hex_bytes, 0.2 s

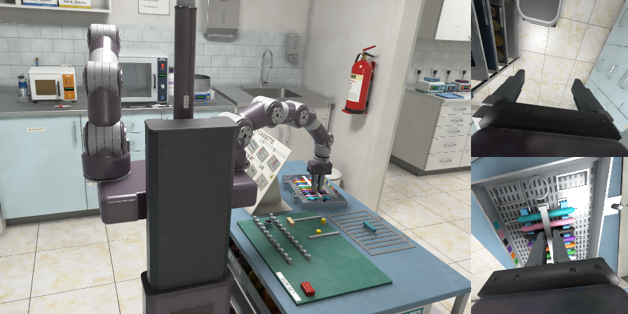R 404 727 1566, 0 100 0, -98 0 -19, 17. L -418 577 1362, 0 100 0, -93 0 -36, 94. Base. Camera 776, 2 36 93, 100 -7 0

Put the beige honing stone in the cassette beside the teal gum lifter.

8AD8176697E88147E9D20800800800800800800000800800800
